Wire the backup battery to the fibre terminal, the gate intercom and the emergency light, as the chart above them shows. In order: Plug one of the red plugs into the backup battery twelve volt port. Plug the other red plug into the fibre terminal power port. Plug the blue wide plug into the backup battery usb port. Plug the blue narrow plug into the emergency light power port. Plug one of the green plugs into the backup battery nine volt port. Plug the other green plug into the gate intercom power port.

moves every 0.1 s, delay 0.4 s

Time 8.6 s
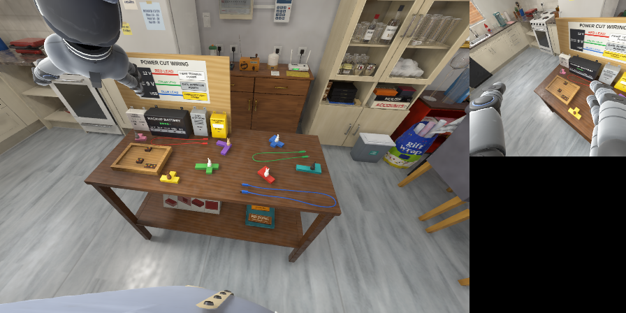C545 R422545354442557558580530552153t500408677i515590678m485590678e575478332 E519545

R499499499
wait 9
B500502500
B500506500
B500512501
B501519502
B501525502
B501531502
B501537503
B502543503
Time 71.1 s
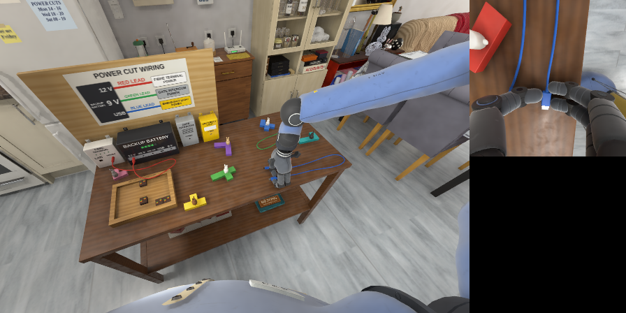C549 R551673366500600500529500404010t500480658i515510660m485515659e642533347 E502548

Ri500489494
hold
Rt500515492
R499496499
R499491499
R499479500t500516491i500488493m500486493
R499467500
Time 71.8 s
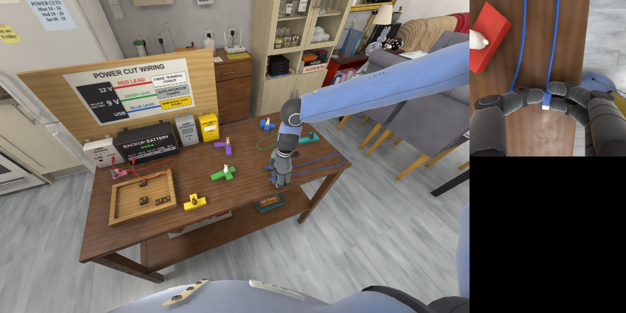C549 R551673366500600500529500404007t500483658i515509659m485514660e642533347 E502548

R498453499500500501500e509472486
R497443500501499501500e511466482
R496436501503499502500e512464478
R495434502504498502500e513464476
R494433502504498503500e514466474
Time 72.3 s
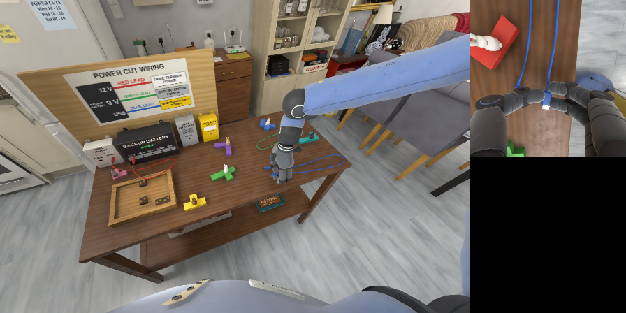C549 R551662366500600501529501404006t500484659i515509660m485514660e643528344 E502548

R493433503504498503500e514468473
R493433503505497504500e515470470
R493433503505497504500e514472470
R493433502505497503500e512475472
R492433502505497503500e511476472
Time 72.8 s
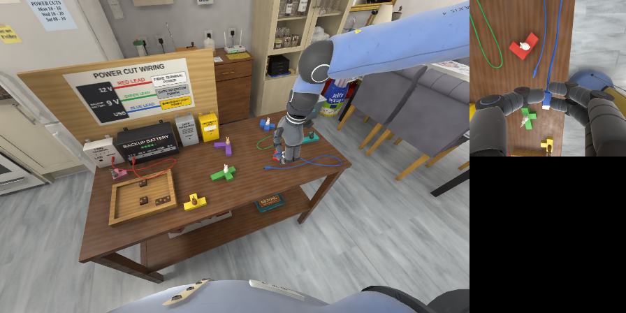C549 R549629367495600508531509405006t500484659i515509660m485514660e649509333 E502548

R492433503505497504500e510478472
R493433503506498504500e510479472
R494433503506498503500e508480474
R493433503506497503500e506482475
R492433503505497503500e505483476
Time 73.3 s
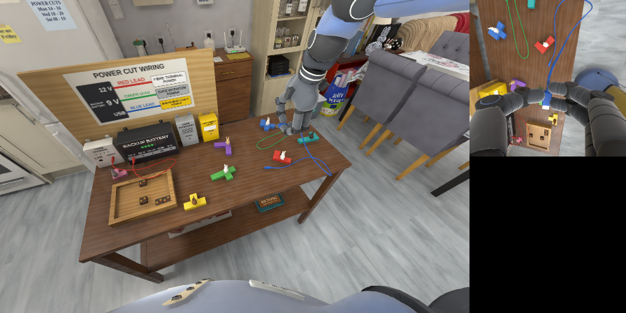C549 R545593369487598517535521409006t500484659i515509660m485514660e655492318 E502548

R493434502505498503500e503483477
R493434502506498503500e502483478
R493433502507497503500e502485480
R493433502506497503500e500485481
R493434503506498503500e498484482
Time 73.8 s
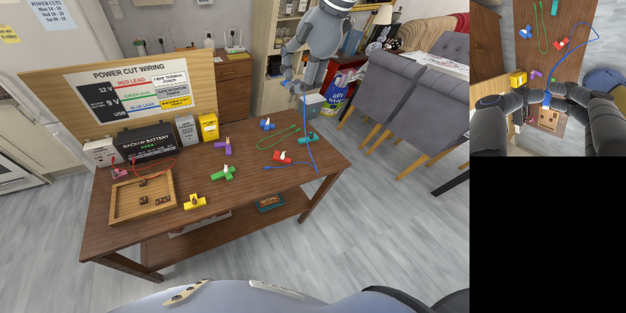C549 R542558372480594527538533413006t500484659i515509660m485514660e658480304 E502548

R493435503506498503500e496484484
R492434502507497503500e495484485
R492433502507498502500e493484485
R493434502506498502500e490483486
R494434502505498502500e489482487
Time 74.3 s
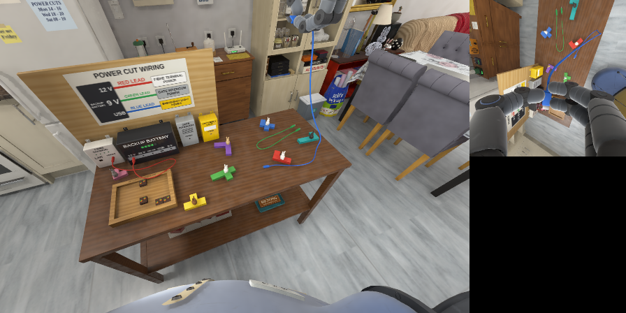C549 R539523374473589536539544419006t500484659i515509660m485514660e656470294 E502548

R495433501504499502500e486479487
R496433500503500501500e481476487
R497434499502500500500e476474487
R498434499e472473487
R500435500e468471484
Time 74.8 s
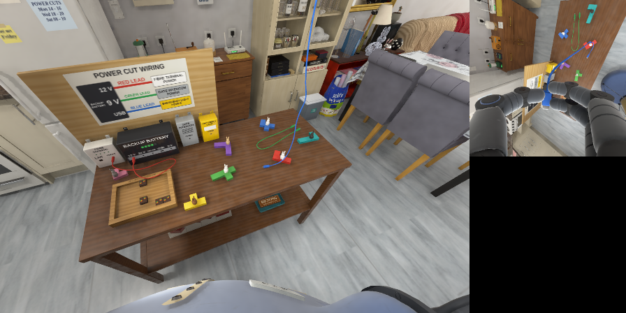C549 R536487375468584543541554426006t500484659i515509660m485514660e650460286 E502548

R503439502e465467473
R507444503e462464462
R512451504e463467460
R516458505e465474466
R521466508e472483480
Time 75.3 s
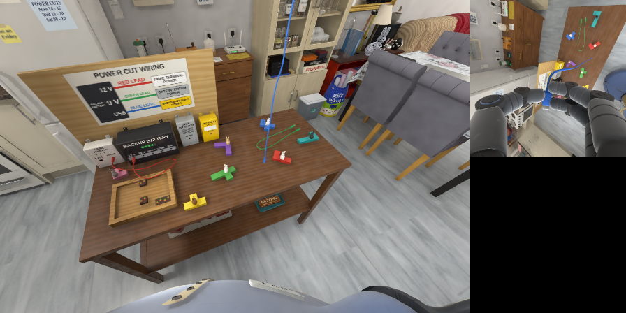C549 R537452376467583545540555427006t500484659i515509660m485514660e635444279 E502548

R525473511e478491494
R527482513
R526489512
R525493510
R525496509
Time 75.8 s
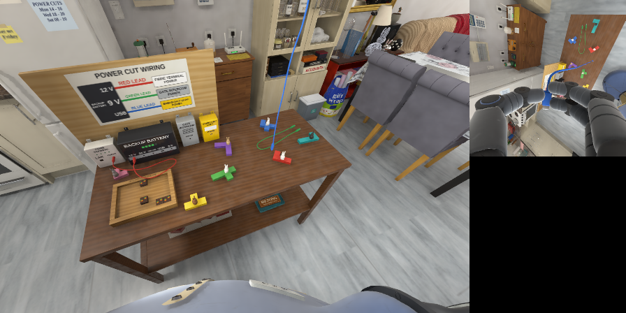C549 R546430380467583545540555427006t500484659i515509660m485514660e615428262 E502548

R525499509
R525499510
R525499511
R524499511e497501503
R524502510e501502501
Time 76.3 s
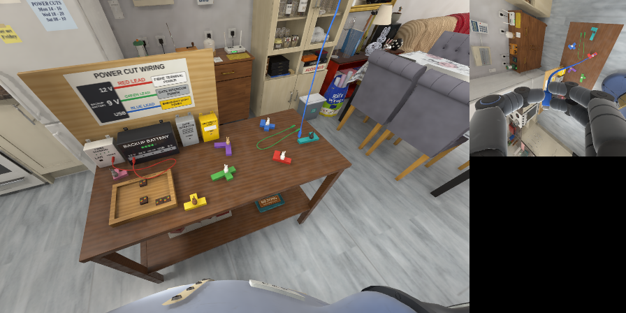C549 R559426386467583545540555427006t500484659i515509660m485514660e609426263 E502548

R525504509e505504501
R526509509e513507501
R525515509e521510502
R522522508
R519528507
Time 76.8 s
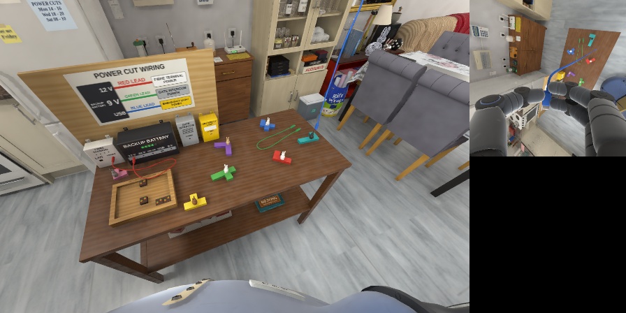C549 R575427393467583545540556427006t500484659i515509660m485514660e607425264 E502548

R513535505501500500500
R508540503
R498545500
R486551498
R475551496e546535512
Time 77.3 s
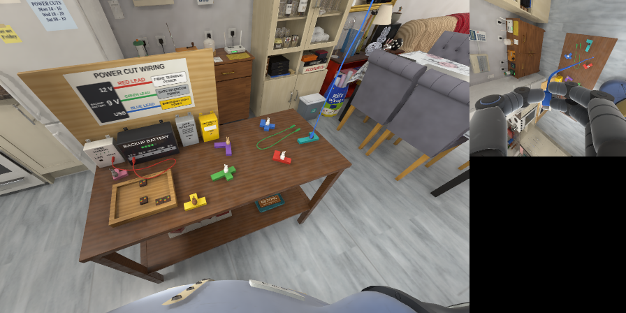C549 R588439398467583545540555427006t500484659i515509660m485514660e618430265 E502548

R468546496e537532515
R467541496e525525513
R467536495e517519510
R471529495e515519515
R475524496e514519520
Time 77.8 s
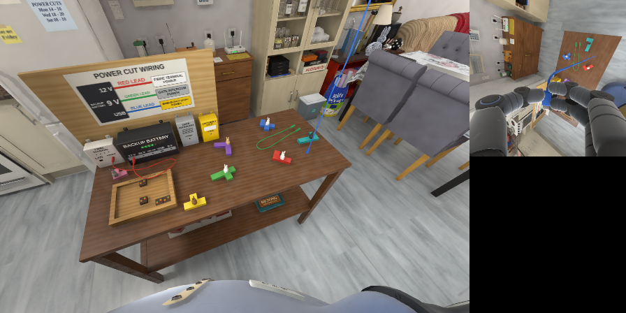C549 R582465399468583546540556428006t500484659i515510660m485514660e643446267 E502548

R481519498499500501500e511515516
R485514498
R490507497
hold
hold
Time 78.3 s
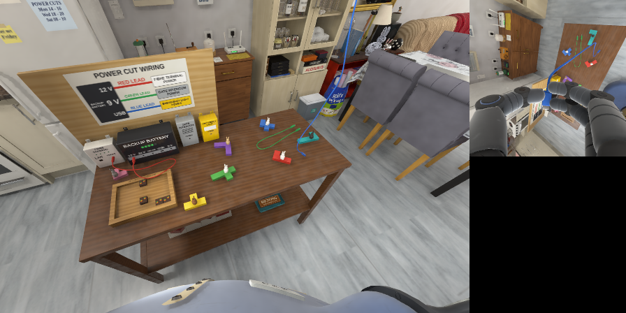C549 R568482397468583546540556427006t500484659i515510660m485514660e653456274 E502548

R499498499
hold
R495502499
R488510498499501500500
R479520497499502500500
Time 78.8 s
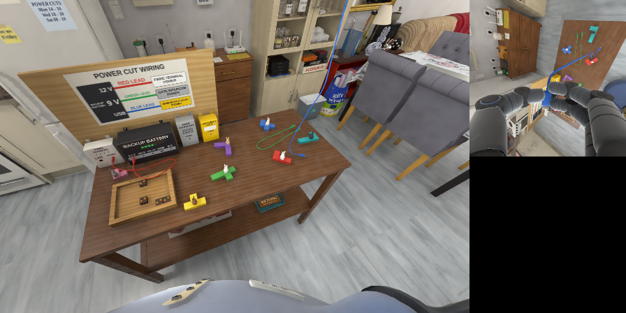C549 R565485397467583545540556427006t500484659i515510660m485514660e654458276 E502548

R470529497498503501500
R462538496497504502500
R454547496495507503500e494507524
R448553495492510503500e487504529
R445555495490512504500e482505536
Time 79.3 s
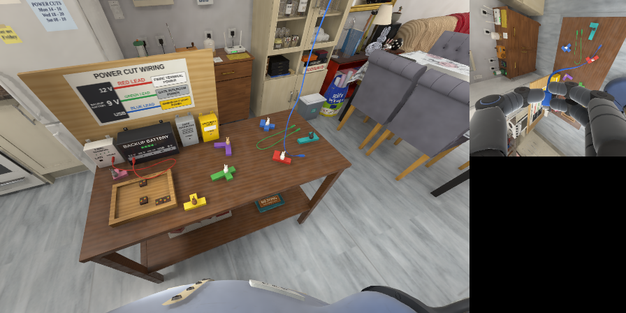C549 R559492397468583545538555426006t500484659i515510660m485514660e654459278 E502548

R445555495490513505500e479507540
R447556495490515505500e476507542
R446556495490515505500e471507544
R446556495489515504500e467509546
R446556495489516504500e463512547
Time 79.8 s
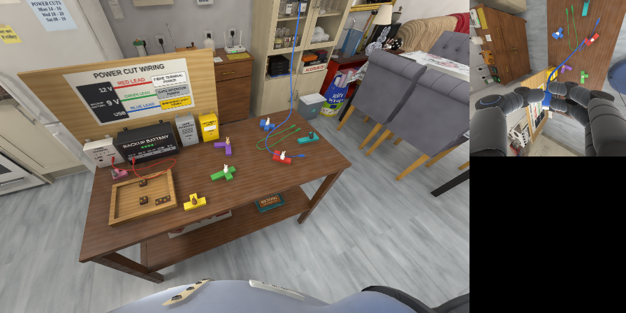C549 R534519395470587539521546414006t500484659i515509660m485514660e647460293 E502548

R446556495490516504500e460514547
R446555495491516503500e457516546
R446555495491516503500e454519546
R446556495491516502500e451523546
R446556495491517502500e448526545
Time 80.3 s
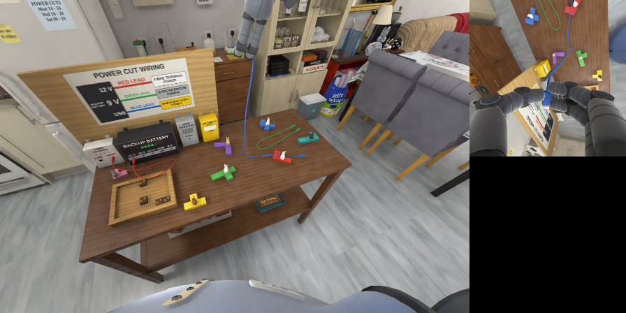C549 R509547393474592530495530405006t500484659i515509660m485514660e629463316 E502548

R446556496492517502500e446529542
R446556496492517501500e444532539
R447556495492517501500e442536537
R446556495493517500500e441539534
R446556496493517500500e440541530
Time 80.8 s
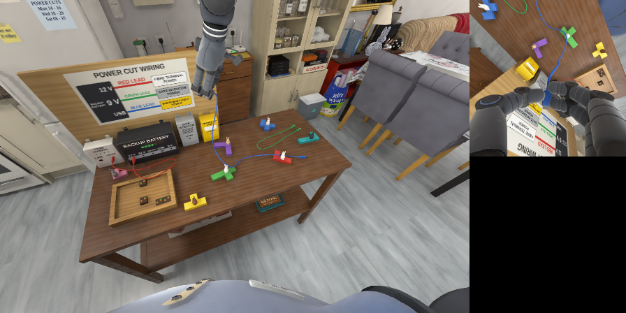C549 R478580390478596520462511408006t500484659i515509660m485514660e602472340 E502548

R446556496493518500500e439543525
R448556496494518499500
R450556496494518499500
R453556497494517498500
R459555497495516498500e447549509
